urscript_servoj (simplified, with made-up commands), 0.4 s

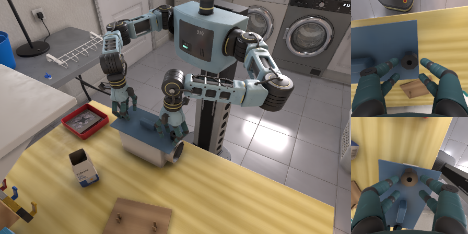R joints 88 9 -83 67 -91 93 31, 525 7 160, -4 7 -100, -89 -46 0, 41, tips 18 -29 131, 19 29 131, -19 28 131, -19 -28 131. L joints 86 54 -81 105 85 -94 -31, 488 227 160, 9 1 -100, -14 99 0, 42, tips 19 29 131, 19 -29 131, -19 -29 131, -19 28 131. Torso joints 765. Base. Camera 842 609 756, -50 -51 -69, -71 71 -1
right: servoj([1.5397, 0.1584, -1.4408, 1.1757, -1.5802, 1.6297, 0.5428])
right: rq_move(161)
right: set_thumb([0.018, -0.029, 0.131])
right: set_index([0.019, 0.029, 0.131])
right: set_middle([-0.019, 0.028, 0.131])
right: set_ring([-0.019, -0.028, 0.131])
left: servoj([1.5054, 0.9386, -1.4179, 1.8381, 1.4815, -1.6334, -0.5397])
left: rq_move(160)
left: set_thumb([0.019, 0.029, 0.131])
left: set_index([0.019, -0.029, 0.131])
left: set_middle([-0.019, -0.029, 0.131])
left: set_ring([-0.019, 0.028, 0.131])
set_torso([0.765])
set_base([0.000, 0.000, 0.0000])

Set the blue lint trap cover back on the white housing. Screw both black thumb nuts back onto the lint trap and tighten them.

right: servoj([1.5526, 0.1608, -1.4615, 1.1789, -1.5636, 1.7027, -0.5597])
right: rq_move(160)
right: set_ring([-0.019, -0.029, 0.131])
left: servoj([1.4943, 0.9370, -1.4066, 1.8344, 1.4805, -1.7240, 0.5534])
left: rq_move(161)
left: set_middle([-0.019, -0.028, 0.131])
set_base([0.000, 0.000, -0.0001])
